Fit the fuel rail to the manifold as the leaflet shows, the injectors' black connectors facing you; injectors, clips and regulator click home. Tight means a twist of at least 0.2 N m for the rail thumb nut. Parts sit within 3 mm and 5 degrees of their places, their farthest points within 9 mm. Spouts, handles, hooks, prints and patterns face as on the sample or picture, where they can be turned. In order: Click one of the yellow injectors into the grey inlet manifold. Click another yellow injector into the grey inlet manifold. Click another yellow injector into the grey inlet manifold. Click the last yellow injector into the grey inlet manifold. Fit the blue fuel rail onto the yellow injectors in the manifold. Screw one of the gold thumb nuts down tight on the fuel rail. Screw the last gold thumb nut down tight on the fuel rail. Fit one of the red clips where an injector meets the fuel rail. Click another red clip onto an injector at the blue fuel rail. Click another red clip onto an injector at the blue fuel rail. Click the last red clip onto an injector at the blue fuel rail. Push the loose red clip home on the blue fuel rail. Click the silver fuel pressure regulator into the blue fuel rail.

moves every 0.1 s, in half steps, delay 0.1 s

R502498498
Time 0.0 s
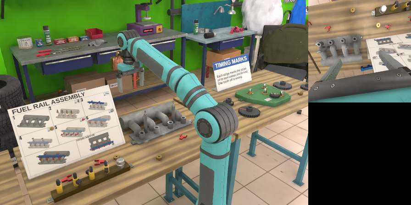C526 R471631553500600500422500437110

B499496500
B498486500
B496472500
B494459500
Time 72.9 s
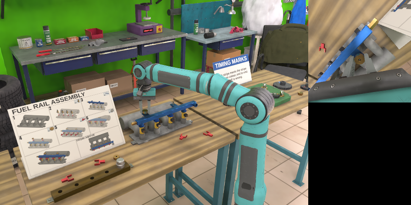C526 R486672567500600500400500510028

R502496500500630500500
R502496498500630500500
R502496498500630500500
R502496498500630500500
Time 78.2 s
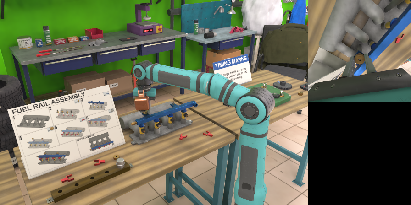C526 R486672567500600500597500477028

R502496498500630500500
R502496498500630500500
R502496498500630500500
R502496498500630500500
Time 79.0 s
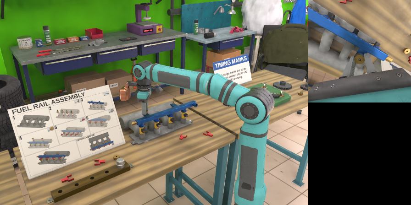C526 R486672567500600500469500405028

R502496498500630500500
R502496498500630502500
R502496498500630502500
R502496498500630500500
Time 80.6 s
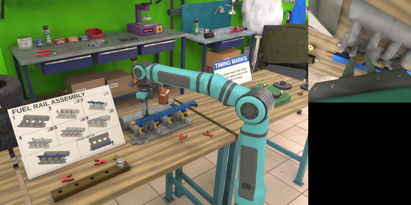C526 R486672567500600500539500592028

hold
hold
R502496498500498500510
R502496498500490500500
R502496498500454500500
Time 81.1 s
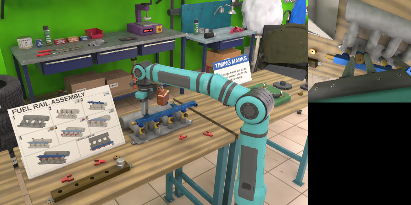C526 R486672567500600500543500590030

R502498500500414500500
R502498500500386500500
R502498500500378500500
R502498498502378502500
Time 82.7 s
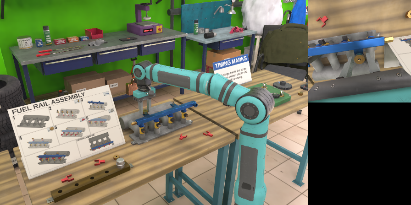C526 R486672567500600500428500431038

R502498498500458500462
R502496498500484500500
R502496500500500500500
R502496498500542500500
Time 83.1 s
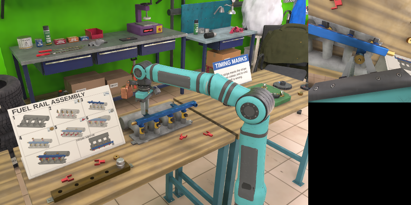C526 R486672567500600500458500409028

R502496498500586500500
R502496498500616500500
R502496498500626500500
R502496498500626502500
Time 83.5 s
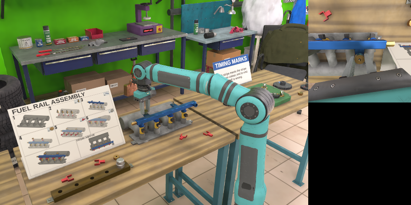C526 R486672567500600500424500435028

R502496498500626502500
R502496498500626502500
R502496498500628500500
R502496498500628500500
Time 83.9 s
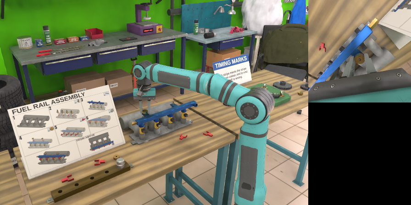C526 R486672567500600500400500509028

R502496498500620500500
R502496498500582500500
hold
hold
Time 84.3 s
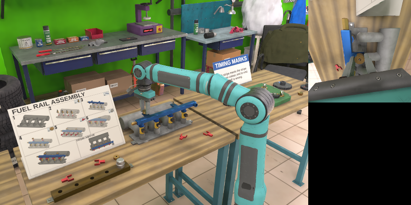C526 R486672567500600500430500572028

R502496498500506500500
hold
hold
R502496498500504500519
hold
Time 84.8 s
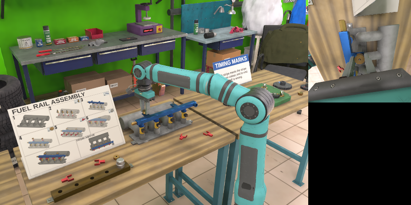C526 R486672567500600500433500575028

hold
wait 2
R502498500
hold
hold
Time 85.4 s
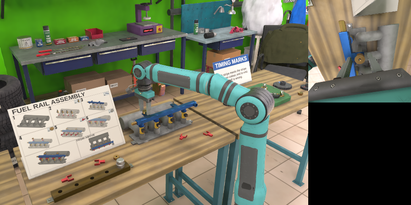C526 R486671567500600500435500576047

hold
hold
R504498500
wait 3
R498486492500488502500
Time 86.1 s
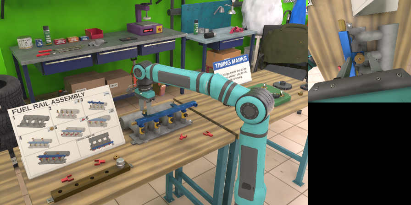C526 R486672567500600500435500576047

R493474484500472502500
R483470467500452500500
R474478453500438500500
R464488441500426500500
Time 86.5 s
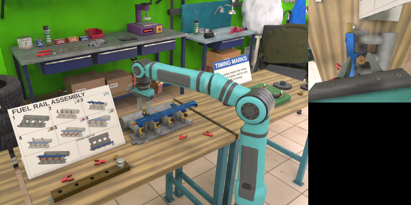C526 R484668564500600500421500561047

R461496430500422500500
R457502426500420500500
R457504424500420500500
R455506424500420502500
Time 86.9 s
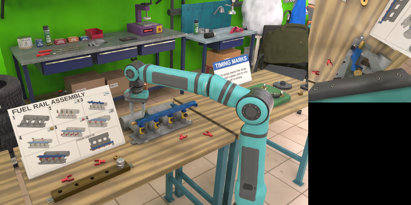C526 R476668551501600500401500516047

R457506422500420502500
R457506422498420502500
R457504424498420500500
R455504424498420500500
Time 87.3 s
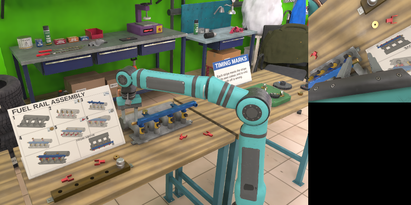C526 R468669537500600500406500465047

R455506424500420500500
R459510426500420502500
R461516430500420502500
R466530439498420502500
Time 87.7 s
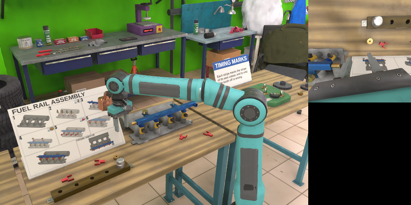C526 R459671524500600501435501424047

R470548449498420500500
R479566461498424500500
R485576473500430500500
R495572484500444500500
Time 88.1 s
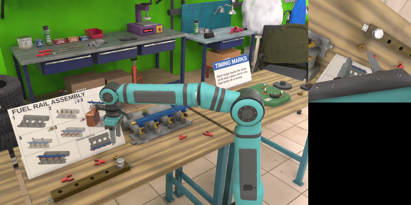C526 R453681515500600500480500402047

R500558492500460502500
R502532498498478502500
hold
R502500500500498500500
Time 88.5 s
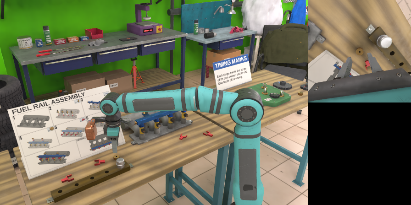C526 R453691513500600500504500400047

hold
hold
R504514500
R504530500
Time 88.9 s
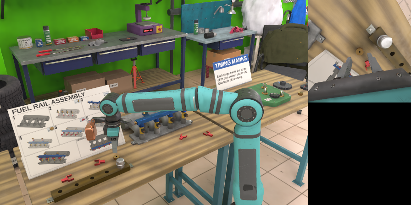C526 R452691513500600500504500400047

R504550500
R502556500
R504552500
R502538500
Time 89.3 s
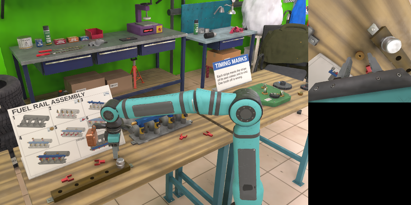C526 R453700514500600500504500400047

R502520498
hold
hold
R504498500
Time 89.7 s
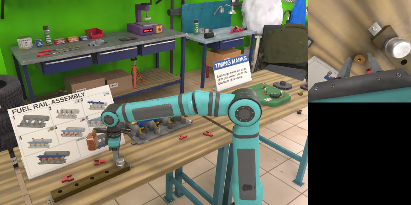C526 R453704513500600500504500400047

R504498500500500500460
R502498500500500500460
R502496500500500500460
R502496500500500500472
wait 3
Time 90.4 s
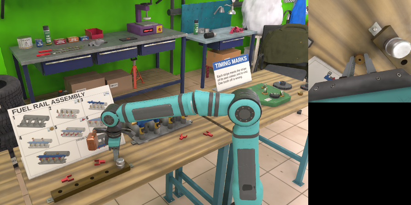C526 R453704513500600500504500400028

hold
R508478502500494500500
R520460507500486500500
R549442518500472502500
R581440529500458502500
R609442540500448500500
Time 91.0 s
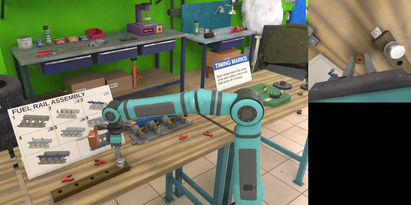C526 R456699515500600500512500401028

R622446547500442500500
R628450553500440498500
R630450559500438498500
R626452567500438498500
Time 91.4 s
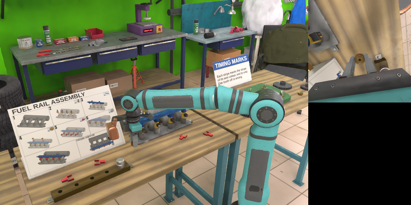C526 R476689523499600500546500411028

R621452575500436500500
R613452584502436498500
R604450594502434498500
R594450606502434498500
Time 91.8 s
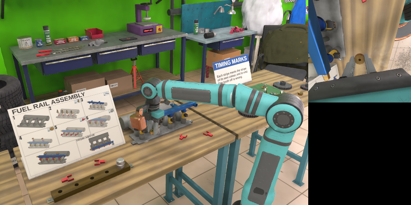C526 R498681536499600499577500436028

R582450615502434498500
R567452625502436498500
R555452630502438498500
R547454636502440498500
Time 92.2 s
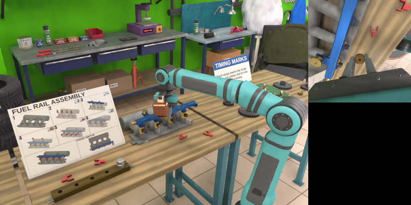C526 R514672556499600499596501474028

R541456638502440498500
R537464632502440498500
R531476621502444498500
R524496591502454498500
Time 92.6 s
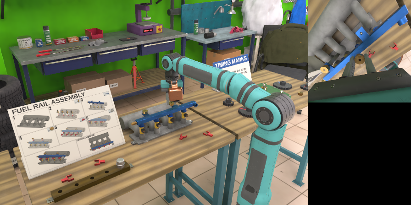C526 R521664580499600499599501512028

R516510561502468500500
R509512530502482500500
hold
hold
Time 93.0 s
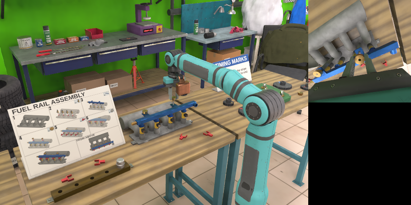C526 R525665593500600500594500535028

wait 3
R500498498
R498498498
hold
R500498498
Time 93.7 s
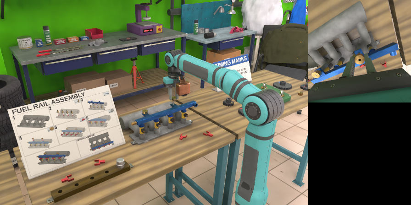C526 R525665594500600500594500535028

hold
hold
R500506498
R500514498
R500520498
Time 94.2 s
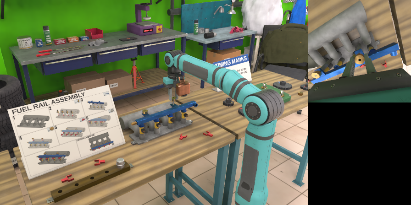C526 R524666594500600500594500535028

R500520498
R502520498
R502518498
R502510498
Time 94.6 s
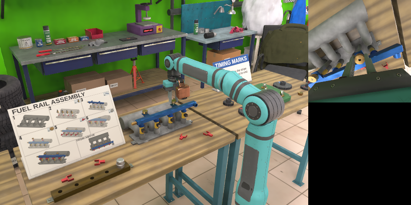C526 R524670594500600500594500535028

hold
hold
R502502498500546500500
R502502498500592500500
R502502498500624500500
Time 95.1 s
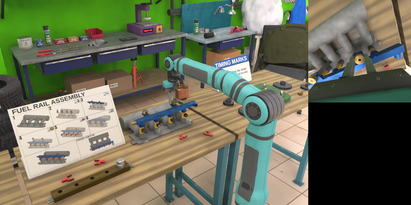C526 R524671594500600500596500529028

R502502498500630500500
R500502498500632500500
R500502498500632500500
R500502498500634500500
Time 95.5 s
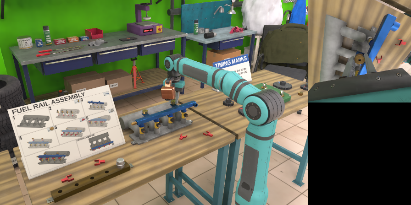C526 R524671594500600500588500452028

R500502498500634500500
R500502498500634500500
R500502498500632500500
R500502498500632500500
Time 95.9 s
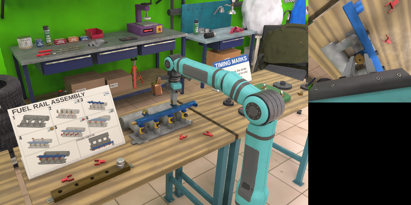C526 R525671594500600500522500403028

R500502498500632500500
R500502500500632500500
R500502500500632500500
R500502500500634500500
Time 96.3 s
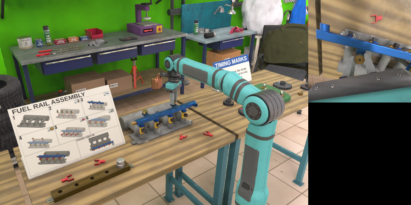C526 R525671593500600500443500418028

R500502500500634500500
R500502500500634500500
R500502500500632500500
R500502500500632500500
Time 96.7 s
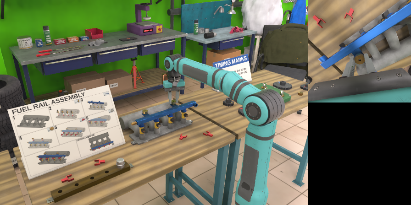C526 R524671593500600500401500487028

R502502500500632500500
R502500500500632500500
R502500500500634500500
R502500500500634500500
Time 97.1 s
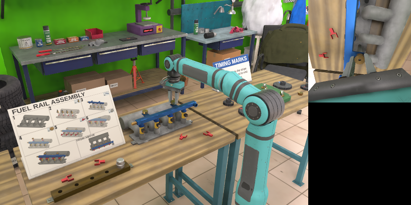C526 R524671593500600500424500565028

R502500500500634500500
R502500500500632500500
R502500500500632500500
R502500498500632500500
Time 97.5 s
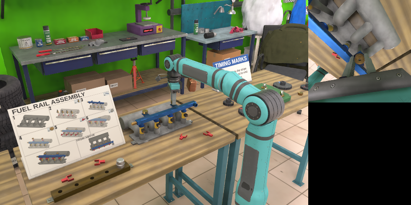C526 R524671593500600500497500600028

R502500498500626500500
R502500498500586500500
R502500498500542500500
hold
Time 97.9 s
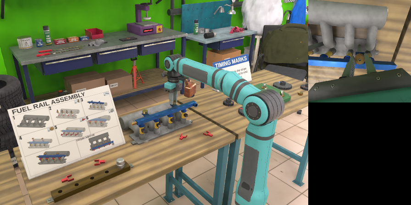C526 R524671594500600500566500575028

hold
hold
R502500498500498500510
R502500498500490500500
